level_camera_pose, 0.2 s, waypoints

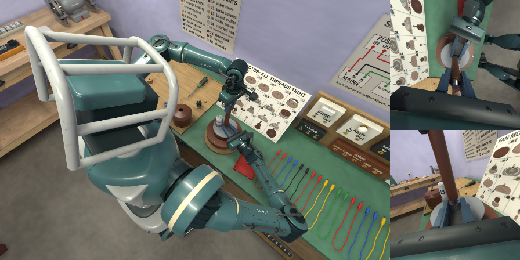R 136 796 497, -51 7 86, 86 0 51, 26. L 132 654 506, 0 100 0, -77 0 -64, 23. Base. Camera 928, -3 85 52, 100 3 0
R534699374449507586586500551026 L533664376500600500423500436023 B500500500

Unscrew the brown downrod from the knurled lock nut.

R534699374449508586586500551015 L533664376499600500502500400013 B499500500
